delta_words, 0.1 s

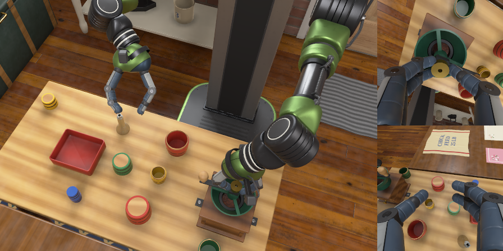R -124 721 476, -5 57 -82, -100 0 6, 38, tips 0 -28 145, 12 27 147, -12 27 147. L 134 787 302, 1 100 0, -100 1 -1, 18, tips 0 20 144, 12 -15 146, -12 -16 146. Base. Camera 990, 2 86 51, 100 -3 0

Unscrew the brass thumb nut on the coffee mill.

R right 0 tipaway 0 open 1t500500500i500500499m500500499 L up 2 away 1 ccw 35 tipleft 1 close 15t500491497i500506498m500507498 B500500500
